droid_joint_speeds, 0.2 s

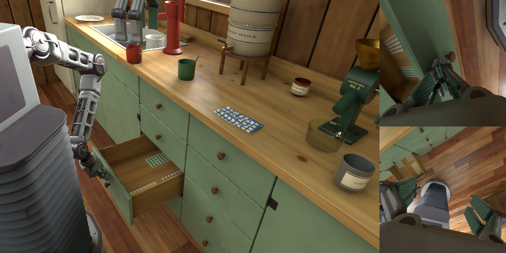R joints 150 7 -123 69 -29 98 -132, 507 11 1223, 0 0 -100, 0 -100 0, 112. L joints 23 65 -103 117 -7 -71 52, 207 352 432, 32 33 -89, -63 -63 -46, 0. Torso joints 203. Camera 680 -538 1366, -7 84 -54, 99 13 8

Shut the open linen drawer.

[0.00, 0.00, 0.00, 0.00, 0.00, 0.00, 0.00, 0.00, 0.11, 0.14, 0.11, -0.19, -0.01, 0.17, -0.11, 1.00, 0.000]
